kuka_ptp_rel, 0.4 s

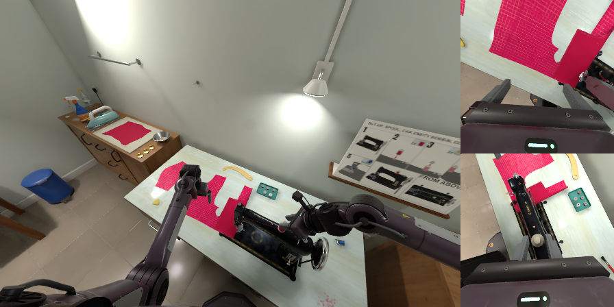R joints 54 73 -80 124 -46 -19 77, 411 -179 1061, 30 35 -89, 77 -64 0, 34. L joints 14 0 -3 82 4 -96 -2, 524 211 965, 0 0 -100, 0 -100 0, 110. Torso joints 945. Base. Camera 138 7 1661, 73 8 -68, 11 -99 0

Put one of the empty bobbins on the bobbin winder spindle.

R: PTP_REL {A1 1.50, A2 0.83, A3 1.52, A4 1.69, A5 -2.81, A6 0.95, A7 2.31}
L: PTP_REL {A1 0.05, A2 0.00, A3 -0.01, A4 -0.07, A5 0.00, A6 0.01, A7 0.00}
